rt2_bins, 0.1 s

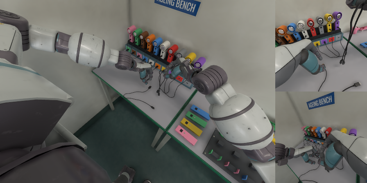R 567 159 272, -10 69 -72, 99 15 0, 0, tips 24 45 133, 29 60 134, 9 56 79. L 593 267 110, -2 -34 -94, -99 11 -2, 12, tips 21 -35 153, 23 -81 155, 9 -55 93. Base. Camera 108 38 743, 48 31 -82, 54 -84 0

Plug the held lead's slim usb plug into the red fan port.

0 128 127 129 127 129 149 255 128 128 128 128 128 128 128 128 128 128 128 128 128 128 128 230 128 128 128 128 128 128 128 128 128 128 128 128
